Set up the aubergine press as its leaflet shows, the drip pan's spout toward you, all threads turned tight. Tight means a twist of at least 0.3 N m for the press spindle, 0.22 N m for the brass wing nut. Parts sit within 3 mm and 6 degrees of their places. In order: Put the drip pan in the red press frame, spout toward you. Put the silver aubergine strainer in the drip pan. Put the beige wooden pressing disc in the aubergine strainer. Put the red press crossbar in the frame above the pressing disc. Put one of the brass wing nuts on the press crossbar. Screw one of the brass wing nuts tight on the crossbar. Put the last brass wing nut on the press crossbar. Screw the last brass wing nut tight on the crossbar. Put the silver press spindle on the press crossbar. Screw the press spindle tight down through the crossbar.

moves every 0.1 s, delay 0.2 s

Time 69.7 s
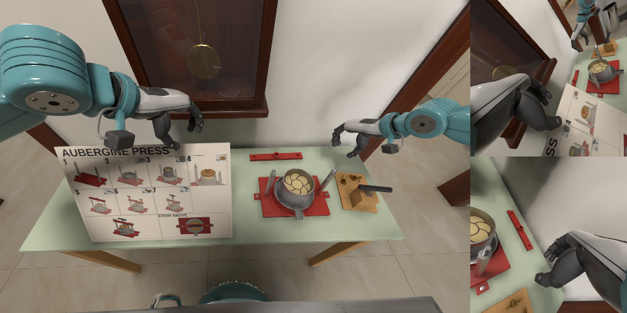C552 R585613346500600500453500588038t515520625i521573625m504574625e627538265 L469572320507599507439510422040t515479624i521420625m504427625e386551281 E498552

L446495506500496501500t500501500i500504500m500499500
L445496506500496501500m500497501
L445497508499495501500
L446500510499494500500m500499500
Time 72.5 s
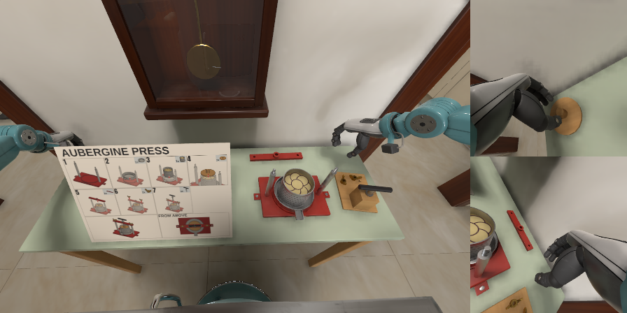C552 R585613346500600500453500588038t515520625i521573625m504574625e627538265 L356635357500600499528499404036t515478624i521428625m504427625e380566267 E498552

hold
hold
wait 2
L500511501
L500521502
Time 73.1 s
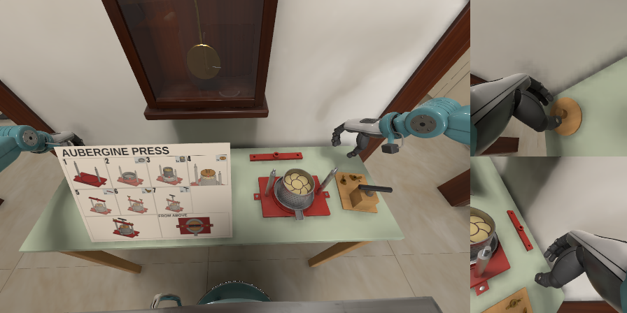C552 R585613346500600500453500588038t515520625i521573625m504574625e627538265 L356635358500600500528500404036t515478624i521428625m504427625e380566268 E498552

L500525501
L500521501
L500512500
L500504500
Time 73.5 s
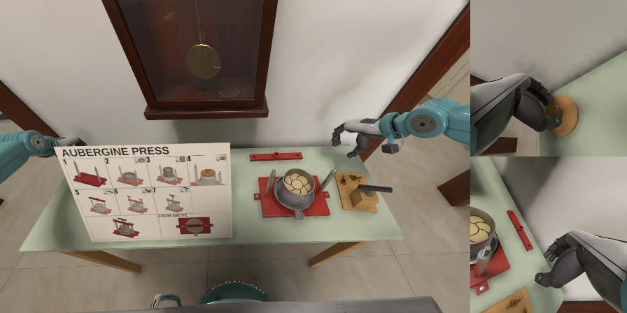C552 R585613346500600500453500588038t515520625i521573625m504574625e627538265 L357641358500600500528500404036t515478624i521428625m504427625e384569271 E498552

hold
hold
Lt500498500i500503500m500502500
Lt500496500i500505500m500505500
Li500505500
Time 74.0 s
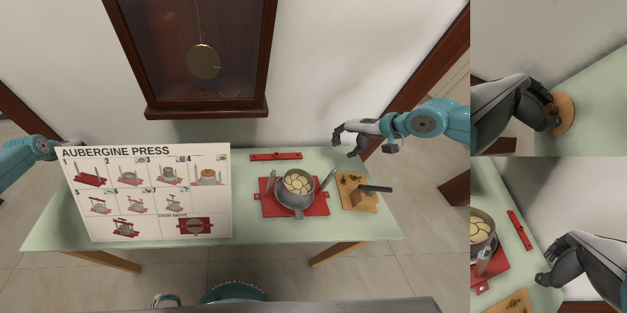C552 R585613346500600500453500588038t515520625i521573625m504574625e627538265 L356645358500600500528500404036t515478624i521428625m504427625e386571272 E498552

Lt500496500i500505500m500505500
Lt500497500i500505500m500505500
Lt500497500i500505500m500505500
Lt500497500i500505500m500505500
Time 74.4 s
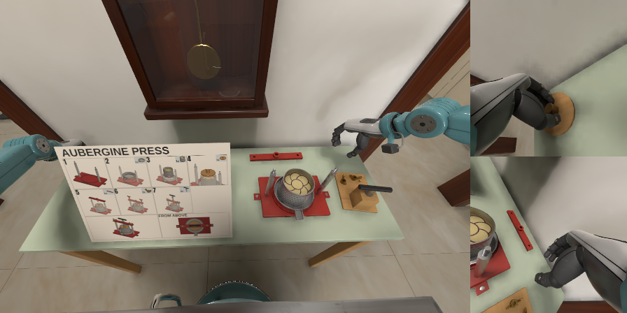C552 R585613346500600500453500588038t515520625i521573625m504574625e627538265 L356645358500600500528500404025t515474624i521434625m504433625e386571272 E498552

Lt500497500i500505500m500505500
Lt500496500m500505500
Lt499500500i500502500m500501500
Lt500495498i500504498m500501499
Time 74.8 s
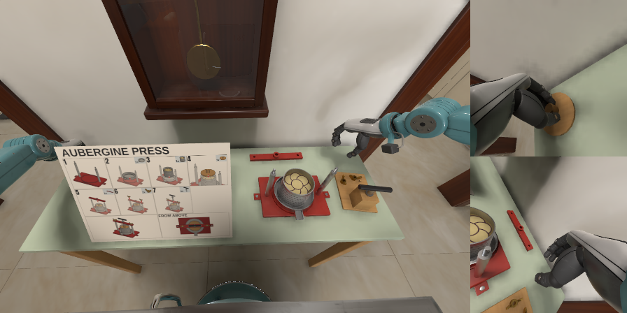C552 R585613346500600500453500588038t515520625i521573625m504574625e627538265 L356645358500600500528500404017t515471624i521439626m504439625e386571272 E498552

Lt501489497i499507497m500502498
Lt501486496i499508497m500503498
hold
Lt501488497i500508498m501504499
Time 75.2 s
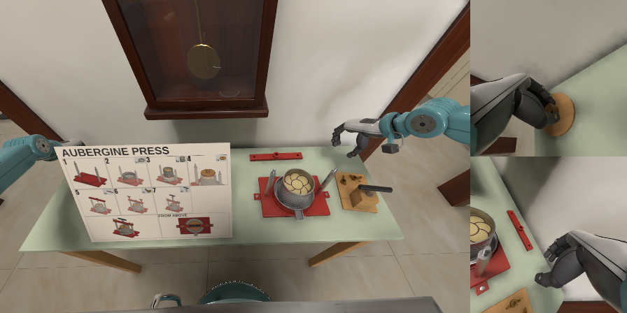C552 R585613346500600500453500588038t515520625i521573625m504574625e627538265 L356645358500600500528500404015t515470624i521441625m504440625e386571272 E498552

hold
hold
L500486500
L500471500
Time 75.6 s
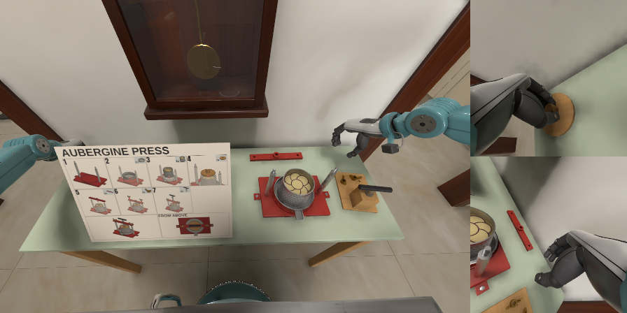C552 R585613346500600500453500588038t515520625i521573625m504574625e627538265 L356645358500600500528500404015t515470624i521441625m504439625e386571272 E498552

L499460500e480478487
L500456500
L500454500500500499500
L500455500
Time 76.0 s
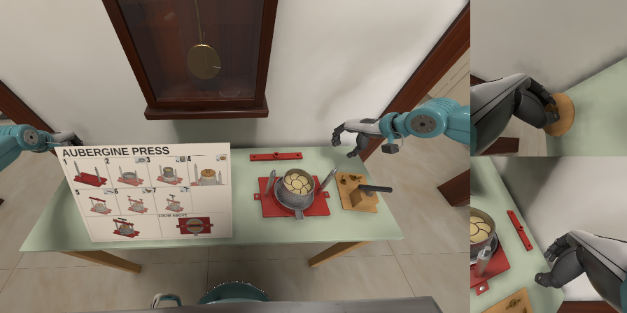C552 R585613346500600500453500588038t515520625i521573625m504574625e627538266 L356633358499600500528500404015t515470624i522441626m505439625e381566269 E498552

L500455500
L500455500
L500455500
L500455500
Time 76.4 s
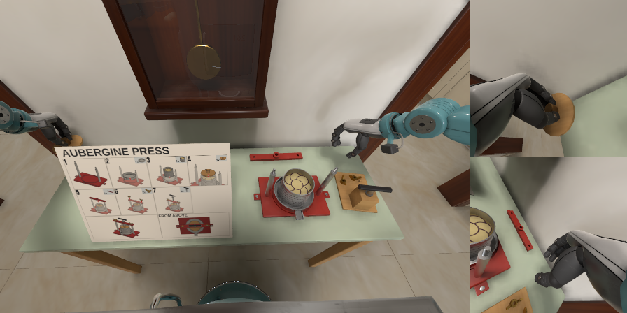C552 R585613346500600500453500588038t515520625i521573625m504574625e627538266 L356614358500600500528500404015t515470624i522441626m505439625e375558264 E498552

L500454500
L501455501
L501455501t502489497i499508497m500505498
L500455500e500482504
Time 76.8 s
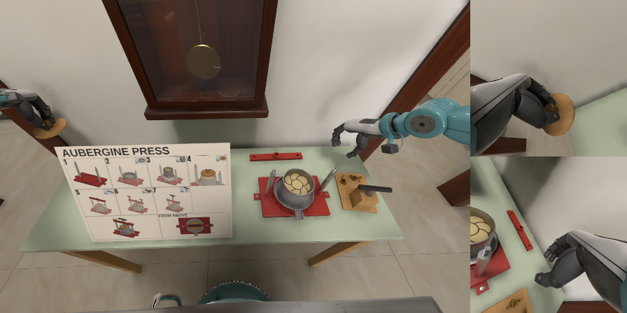C552 R585613346500600500453500588038t515520625i521573625m504574625e627538266 L356594358500600500528500404015t515470624i522441626m505439625e373551263 E498552

L500455500
L499455498
L501459489
L502465477500502500500
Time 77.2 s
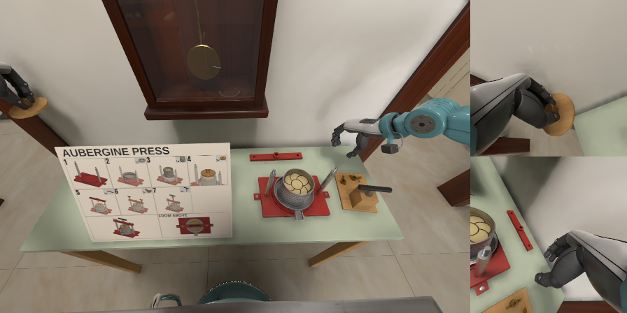C552 R585613346500600500453500588038t515520625i521573625m504574625e627538266 L356575358500600500528500404015t515470624i521441625m504440625e373544265 E498552

L506479463500503500500
L514493456500504500500
L530503463499504500500
L545506475499505499500
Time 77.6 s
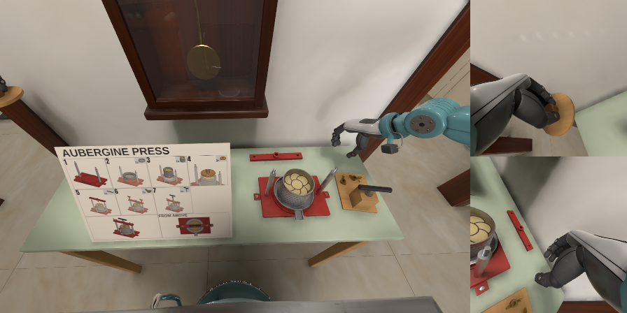C552 R585614346500600500453500588038t515520625i521573625m504574625e627538266 L358563347500600500525501403015t516470624i521441625m504440625e369540258 E498552

L553507484499505499500
L554506487500504499500
L554506488500504499500
L555506488499505499500
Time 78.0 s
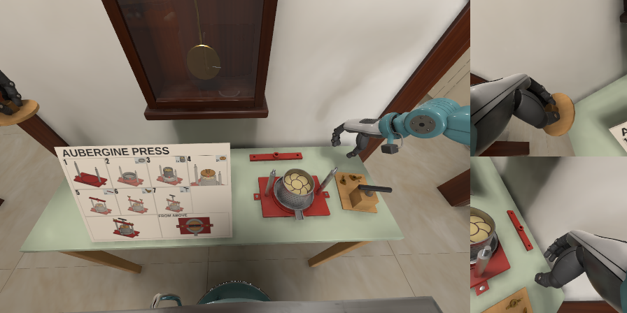C552 R585614346500600500453500588038t515520625i521573625m504574625e627538266 L374565337499600500520500402015t516470624i521441625m504440625e365540246 E498552

L555506488499505499500e502500509
L554506488500504500500e503500512
L554506488500504500500
L554506488499504499500
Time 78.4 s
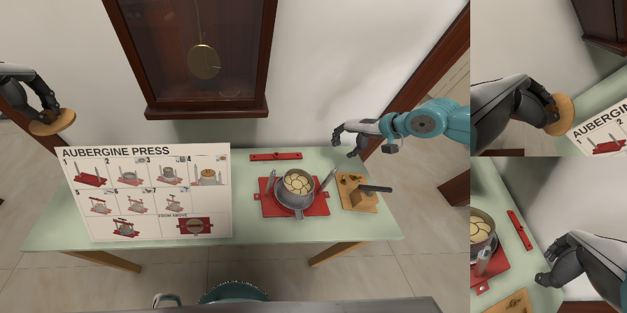C552 R585613346500600500453500588038t515520625i521573625m504574625e627538266 L397567332500600500514500401015t516470624i521441625m504440625e365540247 E498552

L554506488499504499500
L554505489500504500500
L554505488500505500500
L553506488500505500500
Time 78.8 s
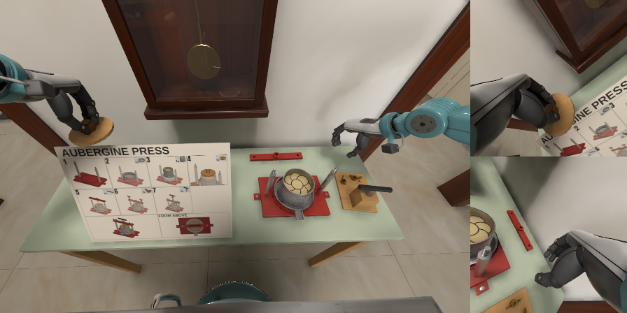C552 R585613346500600500453500588038t515520625i521573625m504574625e627538265 L423570326500600500507500400015t516470624i521441625m504440625e368542256 E498552

L553506488499504500500e526503540
L554505488499504499500e529502540
L554505488500504499500
L554506488500505500500e539498539
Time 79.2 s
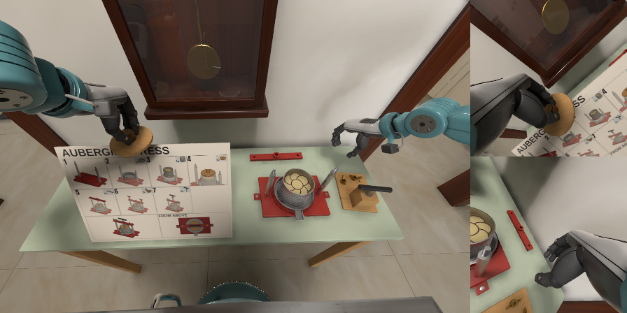C552 R585613346500600500453500588038t515520625i521573625m504574625e627538265 L446572320499600500501500400015t516470624i521441625m504440625e377545272 E498552

L554505488500505500500e541485536
L554505488500504500500e543478533
L553505488500504499500e546478528
L553505488499504499500e548477524
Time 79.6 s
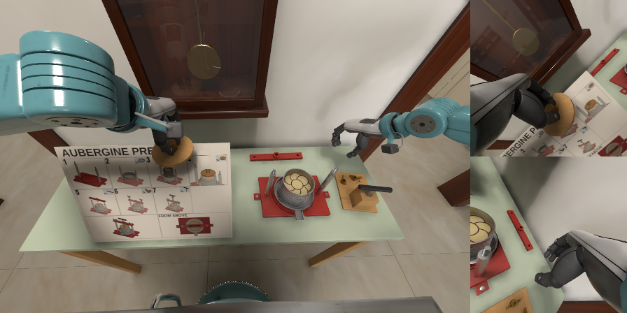C552 R585613346500600500453500588038t515520625i521573625m504574625e627538265 L469574315499600500494500400015t516470624i521441625m504440625e393543289 E498552

L551505489499504500500e549480520
L547505490500504500500e547488515
L537504491
L525502493500502499500
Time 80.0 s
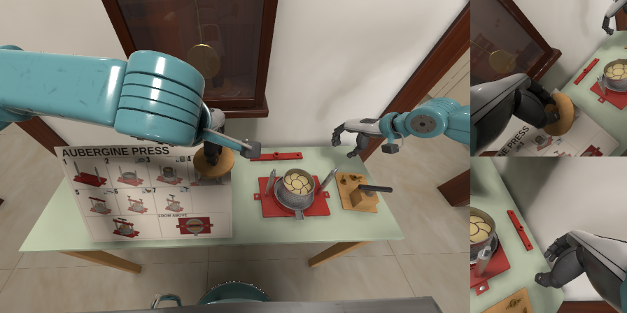C552 R585613346500600500453500588038t515520625i521573625m504574625e627538265 L491577310499600499489499401015t516470624i521441625m504440625e414533300 E498552

L512501497
L504500500
hold
hold
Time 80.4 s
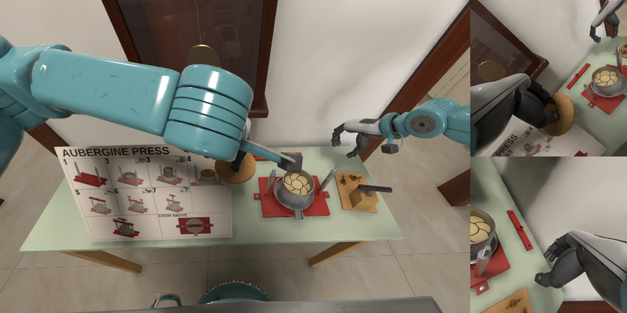C552 R585613346500600500453500588038t515520625i521573625m504574625e627538266 L500578308499600499487499401015t516470624i521441625m504440625e426533302 E498552

B500499499
B496491493
B490477482
B485465473
L505499498501500501500 B483461470
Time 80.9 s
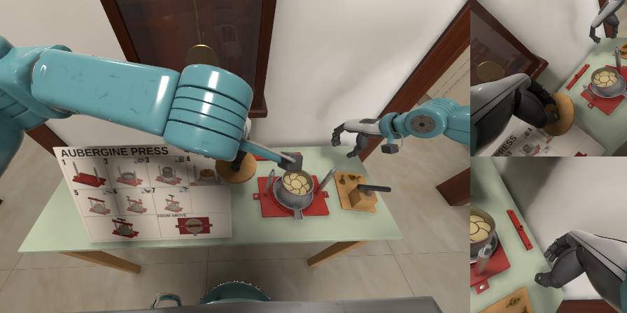C552 R585613346500600500453500588038t515520625i521573625m504574625e628538264 L500578308500600499487499401015t516470624i521441625m504440625e428533302 E498552

B486466474
B492480485
hold
hold
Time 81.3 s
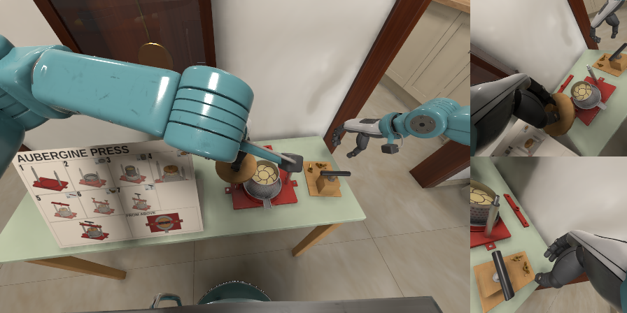C552 R585614346500600500453500588038t515520625i521573625m504574625e626538266 L500578308499600500487500401015t516470624i521441625m504440625e425533303 E498552

hold
hold
hold
hold
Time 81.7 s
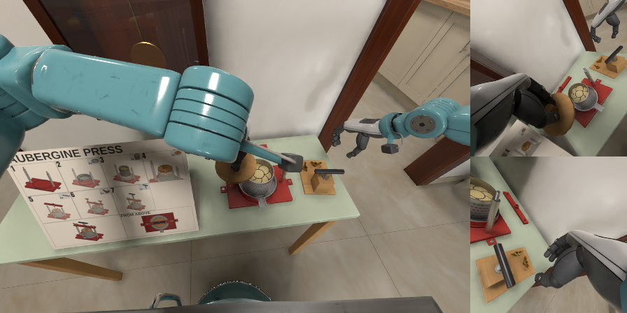C552 R585613346500600500453500588038t515520625i521573625m504574625e627538265 L500578308500600500487500401015t516470624i521441625m504440625e427533302 E498552

hold
L505509506
L510519513
L514530519
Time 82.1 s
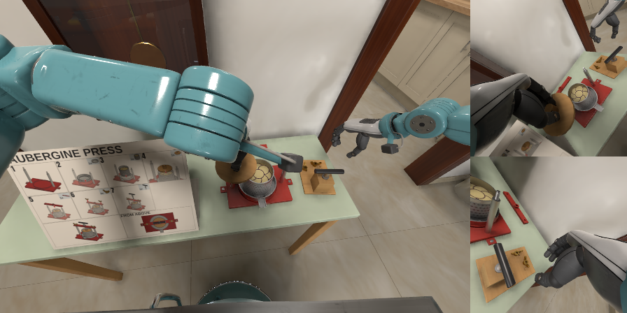C552 R585613346500600500453500588038t515520625i521573625m504574625e627538266 L500578308500600500487500401015t516470624i521441625m504440625e426533303 E498552

L517536523
L519540525
L520540526e516519501
L520540526
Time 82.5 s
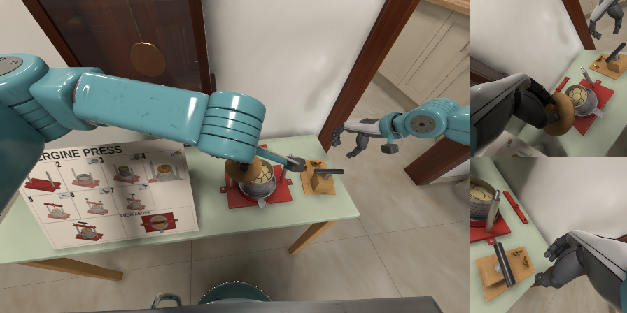C552 R585613346500600500453500588038t515520625i521573625m504574625e627538266 L506589315499600500487500401015t516470624i521441625m504440625e430540303 E498552

L519539525
L517536523
L514531520
L511523515
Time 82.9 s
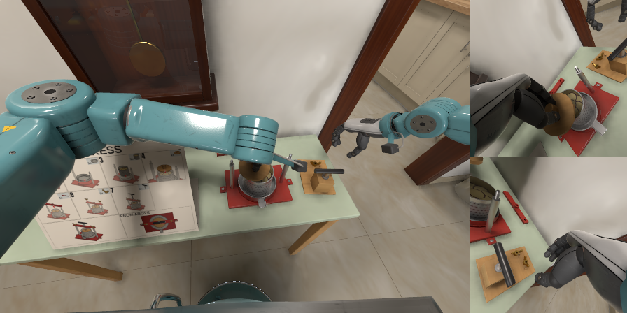C552 R585613346500600500453500588038t515520625i521573625m504574625e627538265 L514606326499600500487499401015t516470624i521441625m504440625e438548303 E498552

L508516510
L505508505
hold
L500500501
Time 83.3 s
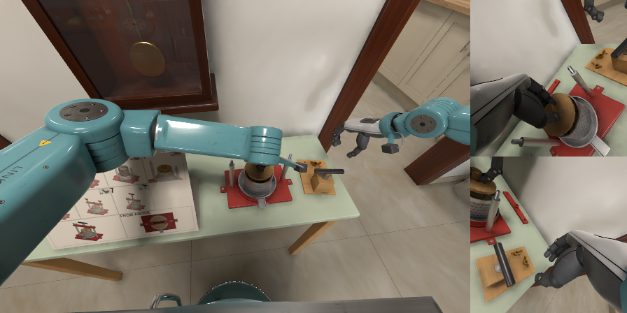C552 R585613346500600500453500588038t515520625i521573625m504574625e627538265 L519616333499600500487500401015t516470624i521441625m504440625e444554302 E498552

Li499507498m500505497
hold
hold
hold
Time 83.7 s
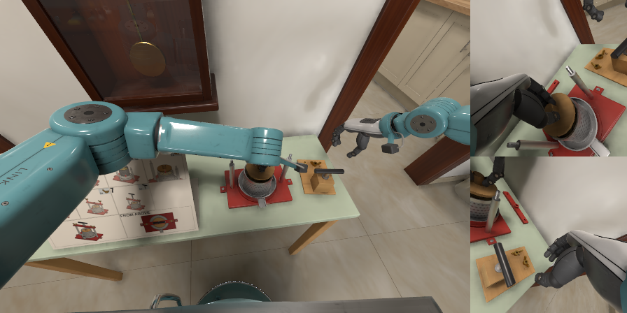C552 R585613346500600500453500588038t515520625i521573625m504574625e627538265 L520617334500600500487500401014t516470624i521441625m504440625e444555302 E498552

hold
hold
L498504500499500498500
L497508500499500496500e491503499
L498510500500500496500e494504499
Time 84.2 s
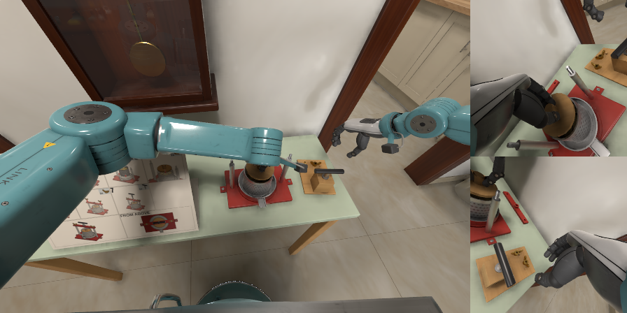C552 R585613346500600500453500588038t515520625i521573625m504574625e627538265 L520617334500600500487500401015t516470624i521441626m504440625e444555302 E498552

L499511500
L500514500
L500515500
L500510500
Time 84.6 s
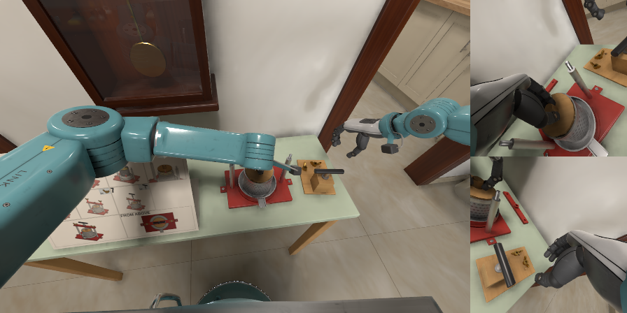C552 R585613346500600500453500588038t515520625i521573625m504574625e627538266 L519621334504600500487500401015t516470624i521441626m504440625e442557301 E498552

hold
hold
hold
hold
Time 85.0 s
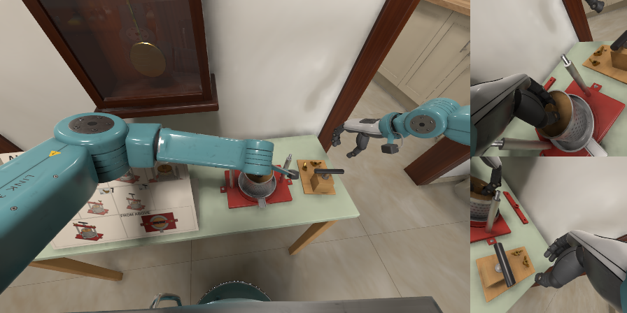C552 R585613346500600500453500588038t515520625i521573625m504574625e627538266 L519625334504600500487500401016t516471624i521441626m504440625e442560301 E498552

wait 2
Lt500494499i500504499m500502500
Lt500499500i500501500m500501500
Lt500501500i500499500m500499500
Lt500501500i500498500m500498500
Lt500502500i500497500m500497500
Lt500503500i500497500m500497500
Lt500508500i500488500m500493500
L500501500t499509500i500487500
Lt499508500i500488499m500495500
Lt499505500
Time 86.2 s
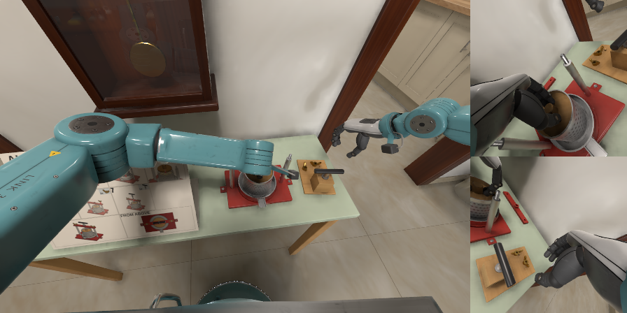C552 R585613346500600500453500588038t515520625i521573625m504574625e627538266 L519625334504600500487500401028t516476624i521433625m504433625e442560301 E498552

Li500498500m500498501
L500500500t500498500i500502501
L500499500t500496501i500503501
L500498500t500496500i500504500
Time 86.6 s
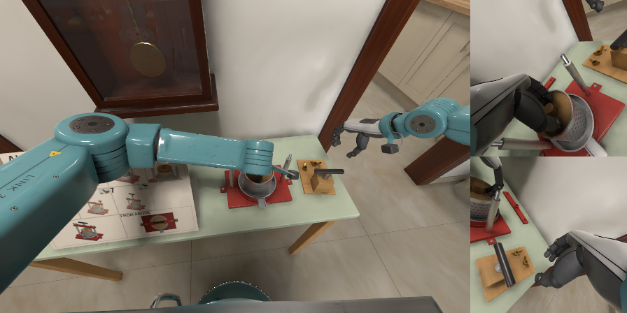C552 R585613346500600500453500588038t515520625i521573625m504574625e627538266 L519625334504600499487500401039t515481624i521425625m504431625e442560301 E498552

L500497500t500495499m500501499
L500496500t500499500i500502500m501500500
L500497500
Lm500499500
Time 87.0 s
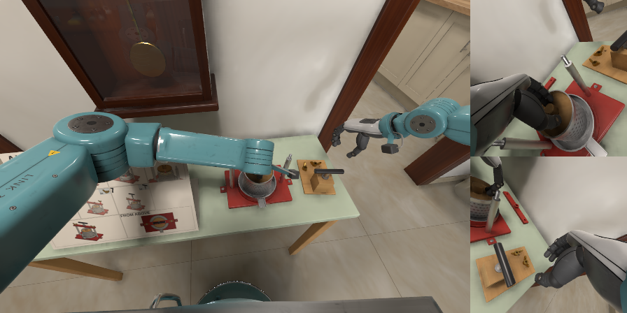C552 R585613346500600500453500588038t515520625i521573625m504574625e627538266 L519624334504600500487500401031t516476624i521429625m504431625e442559301 E498552

hold
hold
R488504504500501500500 L500485500
R475508509500503500500 L499470500
R463511513500505500500 L493460498e490475506
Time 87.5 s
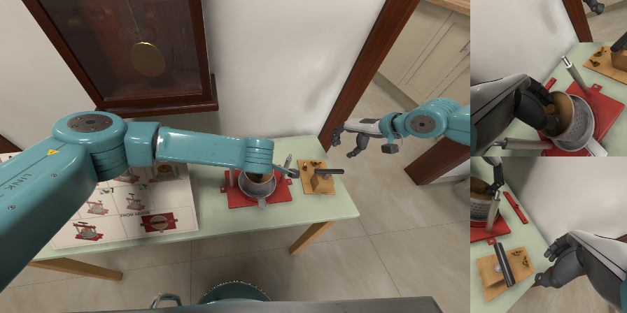C552 R585614346500600500454500589038t515520625i521573625m504574625e627538266 L519623334504600499487500401033t515477625i521430626m504430625e442559301 E498552

R457513516500506500500 L486457494499499500500e484473505
R454514517500506500500 L477456490499498501500e477473503
R454514517500506500500 L471456488500497501500e472475501
R453514517501506500500 L468457487500497501500e471475499
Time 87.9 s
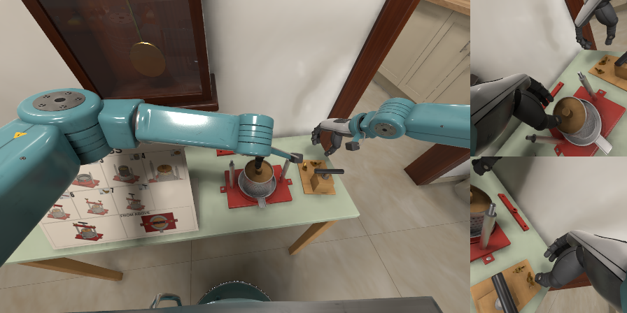C552 R568619352500600500460500592038t515520625i521573625m504574625e620539276 L515606332504600499488500401033t515477625i521430626m504430625e438550303 E498552

R453515517501506500500 L467457486499497501500e471475497
R454514517500506500500 L467456486499497501500e472474495
R454514517500506500500 L468456486500497501500
R454514517501506500500 L468456487500497502500
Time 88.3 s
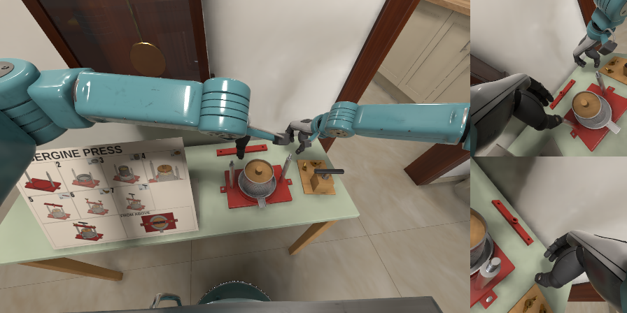C552 R549625360500600500468500595038t515520625i521573625m504574625e607544290 L501588326503600500492500400033t515477625i521430626m504430625e425540303 E498552

R454514517501506500500 L468456487499497502500
R454514517501506500500e452515517 L467456486499497501500
R454514517501506500500e449514514 L467456486499497501500
R456513516500506500500e449514509 L467456487500497501500e474468480
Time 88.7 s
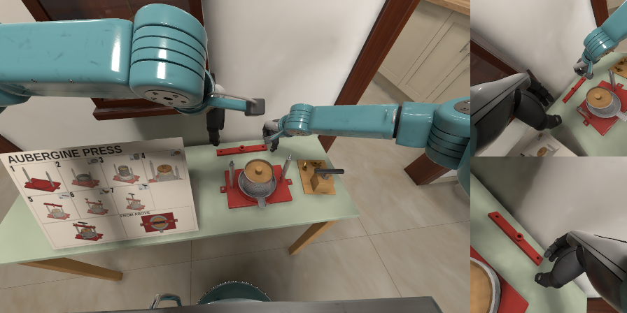C552 R531630366500600500476500597038t515520625i521573625m504574625e589551300 L489571321502600500495500400033t515477625i521430626m504430625e414529299 E498552

R461512515500505500500e451514505 L468457487500497501500e474465476
R470509511501503500500 L470458487499497501500e475471476
R479507508501502500500 L472462488499497501500e479472474
R490504505 L478470491e485478478
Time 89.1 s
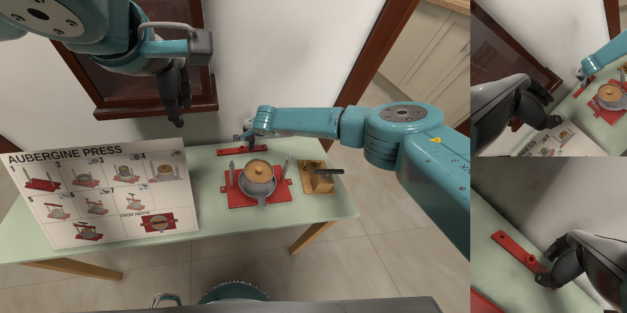C552 R511636373500600499484501599038t515520625i521573625m504574625e567558305 L474550315501600501500501400033t515477625i521430626m504430625e402517291 E498552

L485479493500499501500e490487485
L492488497
hold
hold
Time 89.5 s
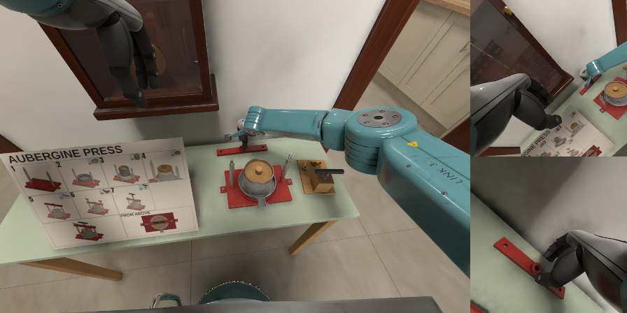C552 R507638375500600500486500599038t515520625i521573625m504574625e559560305 L465539311500600501503501400033t515477625i521430626m504430625e395508282 E498552

hold
hold
R499508500
R498515501
R498519501
